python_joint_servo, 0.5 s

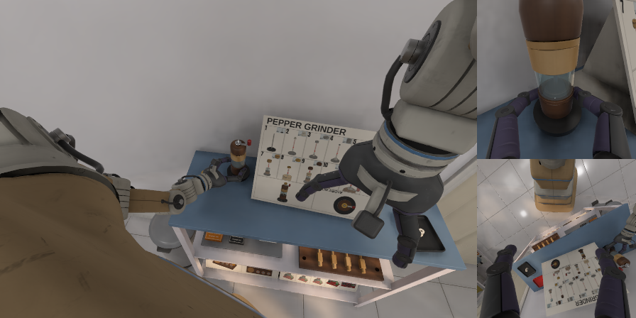R joints 123 -14 -89 87 -84 32 103, 283 29 406, 0 0 -100, 0 100 0, 126, tips 0 -74 146, 0 74 147. L joints 7 32 -44 50 29 21 142, 477 411 50, 96 -9 -25, -10 -100 0, 48, tips 0 32 145, 0 -32 146. Torso joints 626. Base. Head 41 49. Camera 74 54 712, 49 43 -76, 66 -75 0
right.servo_j([2.139, -0.249, -1.562, 1.516, -1.459, 0.552, 1.800])
right.gripper.move(0.126)
right.move_thumb(0.000, -0.074, 0.146)
right.move_index(0.000, 0.074, 0.147)
left.servo_j([0.118, 0.559, -0.770, 0.876, 0.505, 0.358, 2.485])
left.gripper.move(0.048)
left.move_thumb(0.000, 0.032, 0.145)
left.move_index(0.000, -0.032, 0.146)
torso.move(0.626)
base.move(0.000, 0.000, 0.000)
head.move(0.718, 0.856)

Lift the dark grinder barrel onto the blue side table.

right.servo_j([2.138, -0.249, -1.561, 1.518, -1.458, 0.550, 1.802])
left.servo_j([0.043, 0.747, -0.796, 1.249, 0.525, 0.128, 2.487])
left.gripper.move(0.033)
left.move_thumb(0.000, 0.001, 0.135)
left.move_index(0.000, 0.011, 0.128)
